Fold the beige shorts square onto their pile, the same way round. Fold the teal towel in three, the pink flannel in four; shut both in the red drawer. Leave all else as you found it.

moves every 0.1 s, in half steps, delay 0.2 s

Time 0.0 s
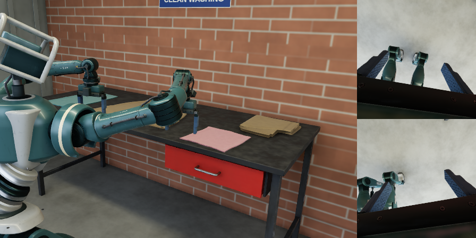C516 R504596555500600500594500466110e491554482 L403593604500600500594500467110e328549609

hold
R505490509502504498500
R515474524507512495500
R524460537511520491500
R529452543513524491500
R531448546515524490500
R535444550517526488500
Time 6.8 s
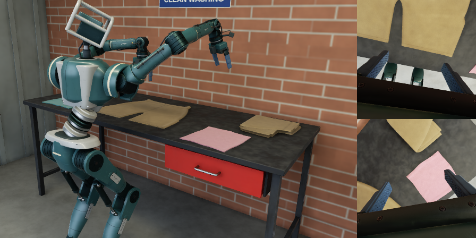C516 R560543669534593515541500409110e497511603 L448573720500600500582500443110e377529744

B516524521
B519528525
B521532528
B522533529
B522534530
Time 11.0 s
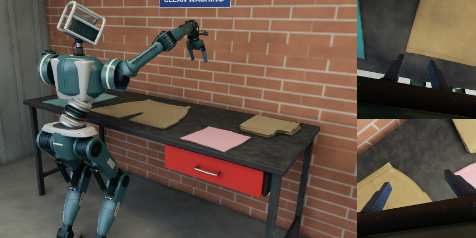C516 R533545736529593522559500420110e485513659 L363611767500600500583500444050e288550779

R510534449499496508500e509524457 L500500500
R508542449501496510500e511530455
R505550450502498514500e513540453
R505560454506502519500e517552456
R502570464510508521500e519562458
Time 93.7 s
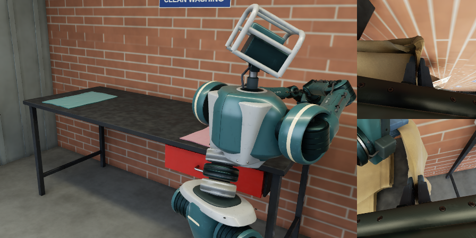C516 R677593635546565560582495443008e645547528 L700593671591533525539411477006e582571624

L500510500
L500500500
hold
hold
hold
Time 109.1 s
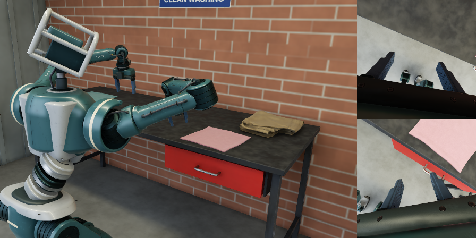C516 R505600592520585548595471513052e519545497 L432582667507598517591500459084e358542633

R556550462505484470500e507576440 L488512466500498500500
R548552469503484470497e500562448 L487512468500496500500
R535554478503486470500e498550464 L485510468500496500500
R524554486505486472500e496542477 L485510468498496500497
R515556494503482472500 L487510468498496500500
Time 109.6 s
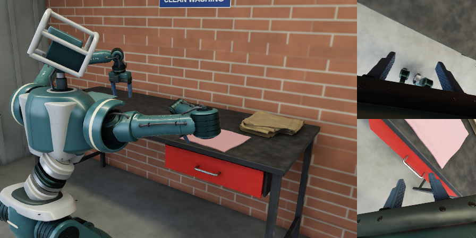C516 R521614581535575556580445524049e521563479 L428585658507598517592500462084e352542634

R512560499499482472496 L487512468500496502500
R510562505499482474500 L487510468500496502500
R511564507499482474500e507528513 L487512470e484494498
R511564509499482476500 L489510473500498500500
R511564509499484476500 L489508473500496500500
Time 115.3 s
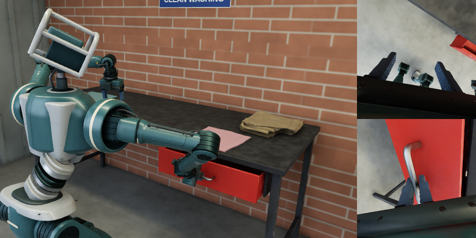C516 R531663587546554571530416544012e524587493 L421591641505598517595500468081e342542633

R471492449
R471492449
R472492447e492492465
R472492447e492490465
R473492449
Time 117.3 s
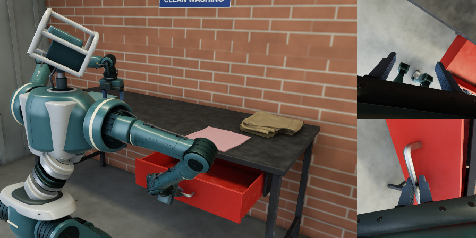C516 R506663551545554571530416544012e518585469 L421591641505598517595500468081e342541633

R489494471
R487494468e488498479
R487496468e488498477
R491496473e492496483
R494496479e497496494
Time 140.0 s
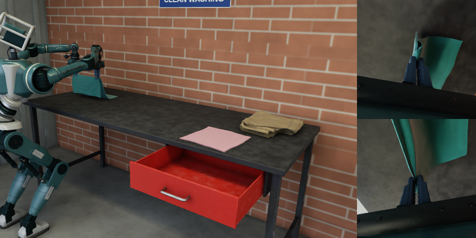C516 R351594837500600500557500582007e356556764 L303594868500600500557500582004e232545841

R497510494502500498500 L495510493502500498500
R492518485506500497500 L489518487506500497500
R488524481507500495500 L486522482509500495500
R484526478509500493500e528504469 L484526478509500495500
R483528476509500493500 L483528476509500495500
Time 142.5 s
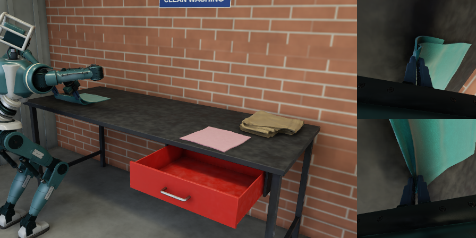C516 R325624799528586542549449571007e374568739 L277625830529586542549449571004e206542845

R490518485507500495500 L488518485507500495500
R495512491 L495510491
L498504498
hold
hold
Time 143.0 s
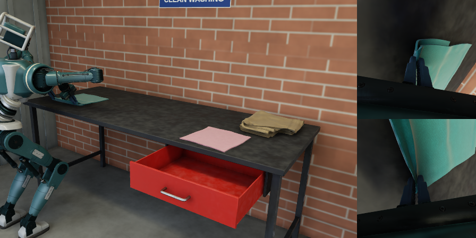C516 R322630795532582547547443567007e373572741 L274631826532582547546443568004e211546847

hold
R500496500500500500511 L500496500500500500514
R500492500498500502523 L500492500498500502526
R500488498494500503500 L498488500496500504500
R500486498494500503523 L498486500493500505538
R500484498491500505500 L498486498491500507500e487478491
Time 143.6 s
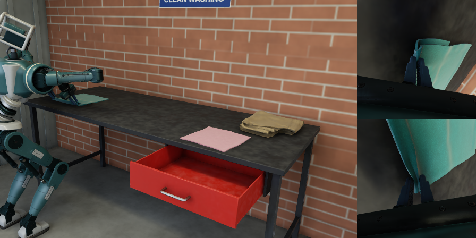C516 R322629795531583546547444568019e374572741 L274630826532583546547444569004e210546846

R498484500489500507500 L500484498491500507500
R498490500 L500490498494502503500
L500496500
L500500500500500500500
hold
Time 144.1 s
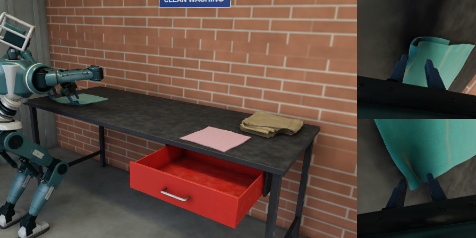C516 R322625794528587540549451572042e374569740 L274626826528587540550451572041e206541845

hold
R500500500
R500498500500500502503 L500498500500500500503
R500486500496500504500 L500486500496500504500
R500474500491500505506e501476494 L500474500491500505507
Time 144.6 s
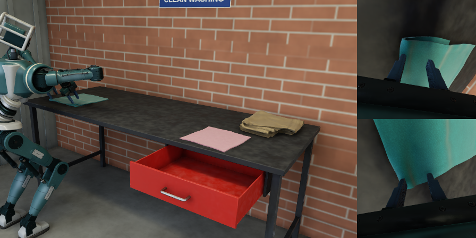C516 R322625794528587540549451572042e374569740 L274626826528587540550452572042e206541845

R502468502489500507500 L500470502489500507500
R504468504487500509506 L502470504487500511506
R509472511485500510500 L509470511485500512500
R514474520483500512506 L514472520483500510506
R522476535483500512500 L522476535483500510500
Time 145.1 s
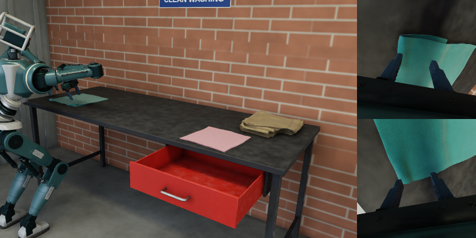C516 R323618795522592532552462576057e374564738 L274619826521593531553462576057e202538843

R531478548483500512507 L531480548483500512507
R537486552483500512500 L537486552483500512500
R535494552483500512505 L535492552483500512505
R533500550485500510500 L533498550485500510500
R529504545487500509500 L531506546487500509500e538514506
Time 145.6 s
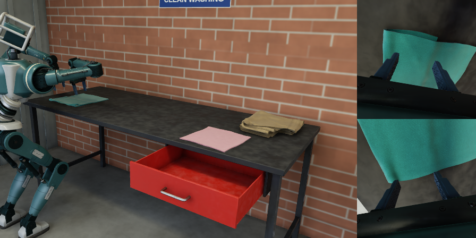C516 R330613806510598515556482581074e373563740 L282613837511598515556482581074e203540844

R528510539489500507500 L528510541489500509500e538514504
R526514535489500507500 L524512537489500509500e536518506
R523514533491500505500 L521514532491500507500e532520505
R517512526493500505500 L517514526493500505500e528516503
R511508513 L510508515496500502500
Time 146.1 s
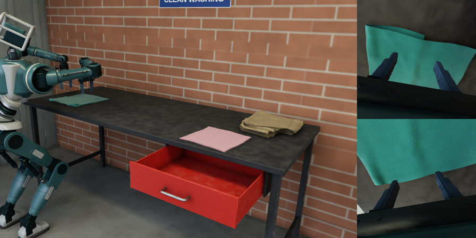C516 R338615817502600503556497582075e370565748 L290615849501600502557497582075e213545846

R504502504 L504502504
hold
hold
hold
hold
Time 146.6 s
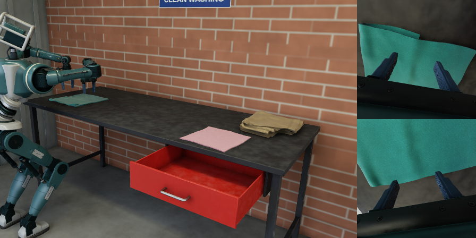C516 R340616820500600500556500583075e368566750 L291617851500600500557500582075e217547846

hold
R500498502
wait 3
R500512498498500500500 L500512500
R500524498 L500522500500500502500
R500530500498500502500 L500530500498500502500
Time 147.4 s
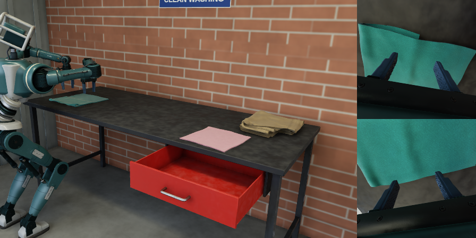C516 R340616820500600501556500583075e368566751 L291617851500600500557500582075e217547846

R500532500e500508502 L500534500
R498536500 L500536500498500502500
R498536500498500502500 L500536500
R500538500 L502536500
R500536500 L500536500498500500500
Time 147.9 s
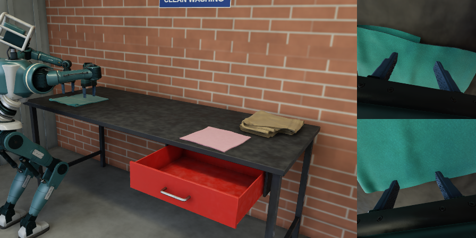C516 R340625820499600499556502583075e368569751 L291626851499600498557502582075e218551847

R500530500 L500530500
R500524498498500500500 L500524500
R500516498 L500514500500500502500
hold
hold
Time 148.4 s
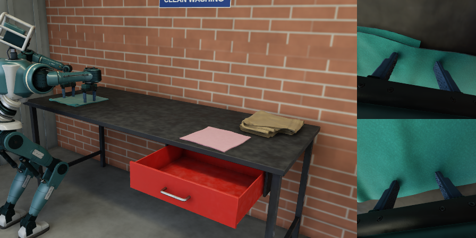C516 R340633820498600497556503582075e368573752 L291634851498600497557503582075e220555848

hold
R500504500 L500506500
R500508500 L500508500
L500508500
hold
hold
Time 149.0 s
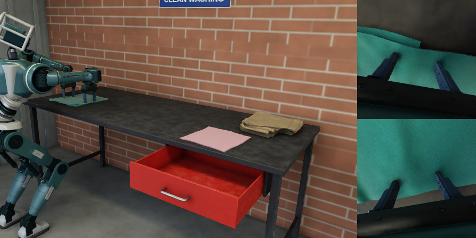C516 R340634820499600497557503582075e368574752 L291634851498600497557503582075e221556848

R500506500500500502490 L500506500500500500490
R500506500500500502490 L500506500500500500490
R502506502500500500490 L500506500500500500490
R502506502500500500503 L500506500498500500503
hold
L500506502500500500500
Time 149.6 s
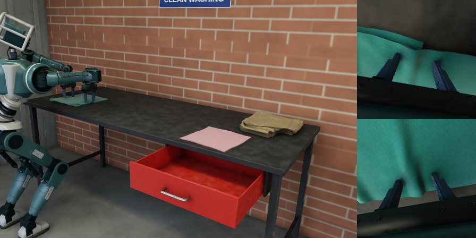C516 R340634820498600498556503582059e368574752 L291634851498600498557503582064e221556848

hold
hold
R500506500498500500492 L498506500500500500492
hold
hold
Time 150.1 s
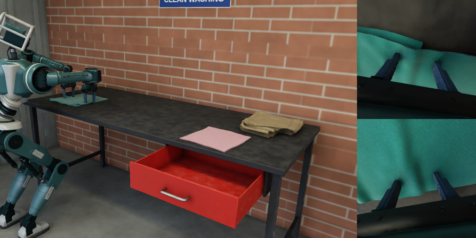C516 R340634820498600498556503583067e368574752 L292634851498600497557503582068e220556849

L500506502
R500506500500500500494 L500508502500500500494
hold
hold
hold
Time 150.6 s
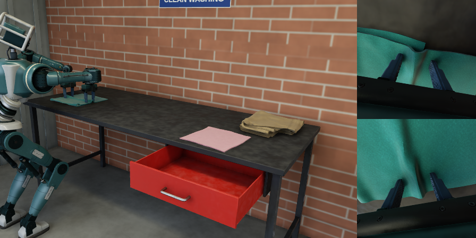C516 R340634820498600497556504583055e368574752 L291634851498600497557503582055e220556849

R502506500500502500493 L500506502500500502493
hold
R502508500500500500500 L500508500500500500500
hold
hold
R502506500500500500494 L500506502500500500494
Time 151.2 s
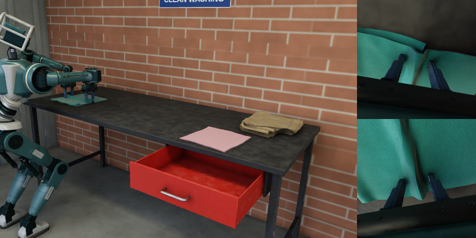C516 R340634820498600497557504582048e368574752 L291634851498600497557504582048e221556849

hold
hold
hold
R502508502500500500493 L502508502500500500493
hold
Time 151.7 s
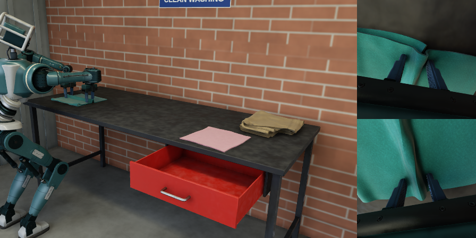C516 R340634820498600497556504582042e368574752 L291634851498600497557504582042e220556849

hold
hold
R502506500500500500494 L500506502500500500494
hold
hold
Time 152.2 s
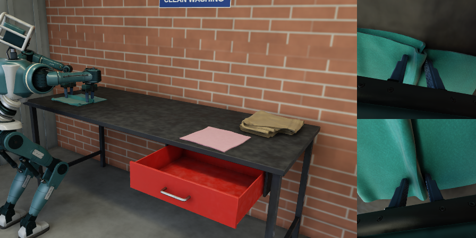C516 R340634820498600497556504582035e368574752 L292634852498600497557504582035e221556849

hold
R502508502500500498493 L500508502502500500493
hold
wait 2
R502506500500500500494 L500508502500500500493
hold
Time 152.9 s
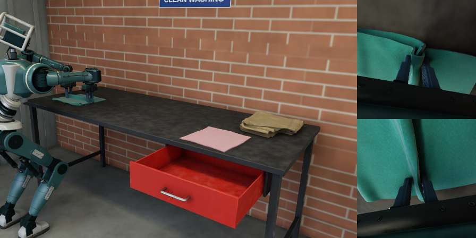C516 R340634820498600497556503583023e368574752 L292634852498600497557503582023e221556849

R502508502
R502508502500502500493 L500508502500500500493
hold
R500508500500500500500 L500508502500500500494
R500508500500500500494 L500508502500500502494
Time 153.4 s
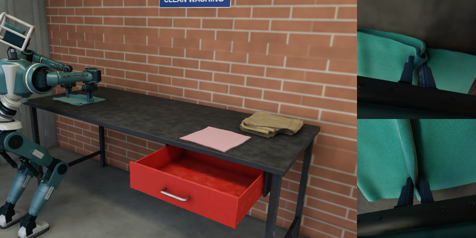C516 R340633821498600497557503582012e368574752 L292634852498600497557503582012e220556849

R502508500500500500494
hold
hold
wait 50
R500498498 L500498502
R500486498 L500488502
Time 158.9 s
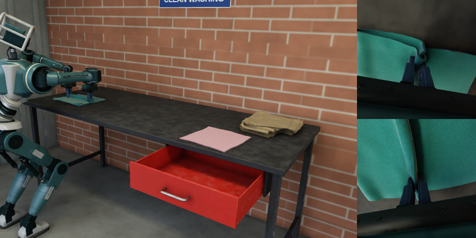C516 R340633821498600498557503582008e368574752 L292634852498600497557504582009e221556848

R500478498 L500478502502500498500
R500472498 L500470500
R500466500 L498466498e494478495
R500464500502500498500 L498466498e497476494
R498464498e500478498 L498464498
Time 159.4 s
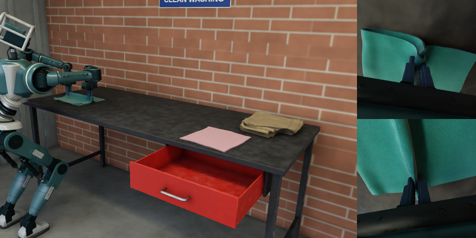C516 R340628820498600497557503582007e368572752 L292629852498600498557503582009e220554848

R498462498e500476496 L500462498
R498462498e498478500 L500462498
R500460498 L498462500502500500500
R500460498 L498460500
R498458498 L498458498
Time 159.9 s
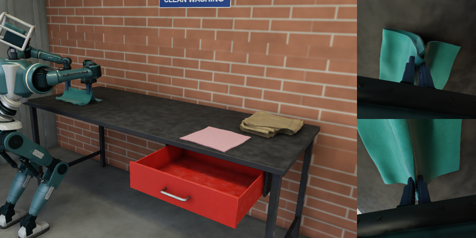C516 R340618820499600498557502582007e368567751 L291619851498600498557503582009e218548847

R498458500 L498458498500500498500
R498460500500500498500 L500460498
R498460498 L498460498
R500460498 L498460498502500500500
R500462500502500500500 L500462500
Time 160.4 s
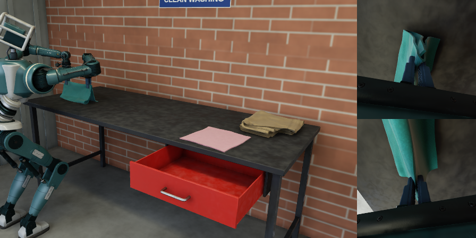C516 R339607819499600499557502582007e367562751 L291608851499600499557502582009e216544845

R498462498 L500464500
R498462498e496476496 L498464498
R498466498 L498466498
R500468500 L500468500
R500470500 L500470500502500498500
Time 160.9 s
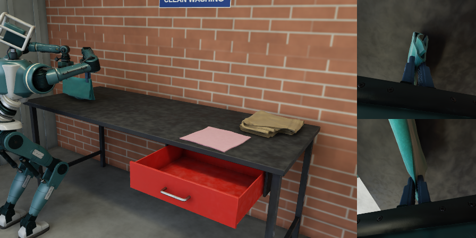C516 R339596819499600500557501582007e366557751 L291597850499600499556501583009e215540843

R500472498500500498500 L498472498
R498476498 L498476498
R500486500 L500486500
hold
R500500500
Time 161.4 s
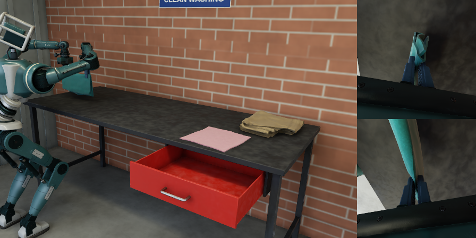C516 R339588818500600500557500582007e365553751 L290589850500600500556500583009e215537842

hold
hold
hold
hold
hold
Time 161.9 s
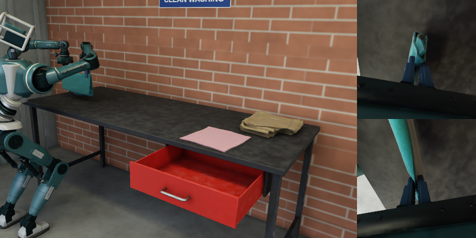C516 R339588818500600500557500582007e365553751 L290589850500600500556500583009e215537842

hold
R500500500502500500500
hold
hold
hold
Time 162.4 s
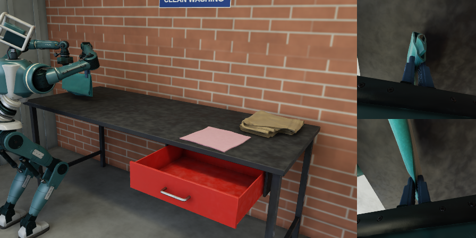C516 R339588818500600500557500582007e365553751 L290589850500600500556500583009e215537842

hold
hold
hold
hold
hold
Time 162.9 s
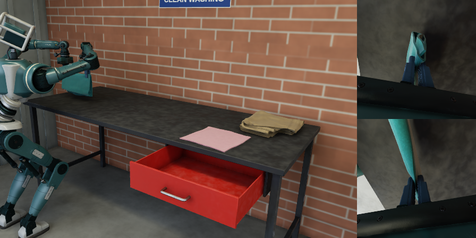C516 R339588819500600500557500582007e365553751 L290589850500600500556500583009e215537842

hold
hold
hold
hold
hold
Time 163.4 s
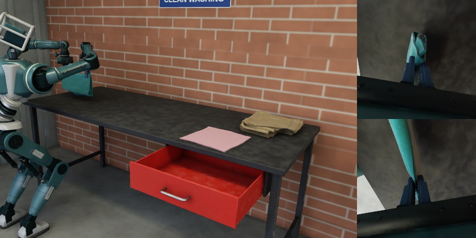C516 R339588819500600500557500582007e365553751 L290589850500600500556500583009e215537842

hold
hold
hold
hold
B500499499
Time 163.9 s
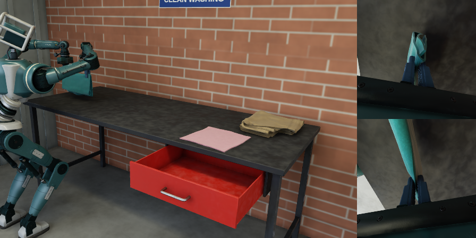C516 R339588819500600500557500582007e365553751 L290589850500600500556500583009e215537842

B501496496
B502492491
B503488487
B504484483
B505481480
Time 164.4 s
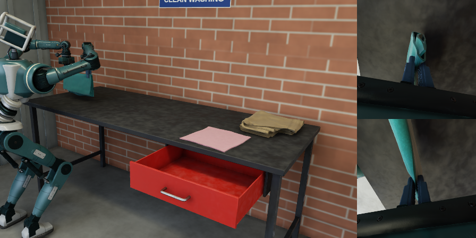C516 R342588816500600500558500581007e367553749 L295589848500600500558500581009e218537842

B505478477
B506475474
B506472470
B507469467
B507467465
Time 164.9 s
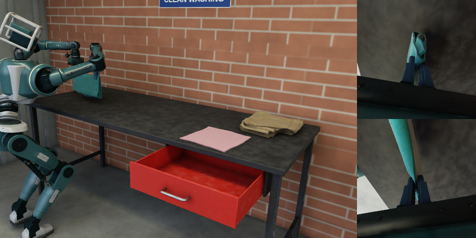C516 R361588803500600500565500576007e379553735 L316589839500600500565500576009e237537840

B508465464
B508464462
B508463461
B508462459
B508461459
